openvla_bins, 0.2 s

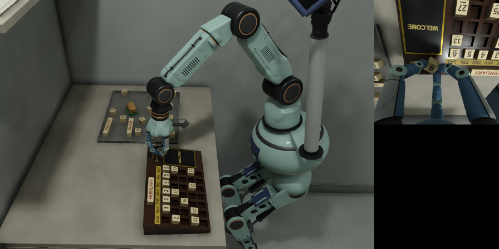R -101 96 1298, -6 82 57, -40 50 -77, 18, tips 0 -30 148, 9 6 147, -9 6 147. Base. Camera 960, 2 -80 -60

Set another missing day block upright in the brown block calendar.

140 154 95 128 111 117 6 128 128 128 128 128 128 128 128 128 128 128 128
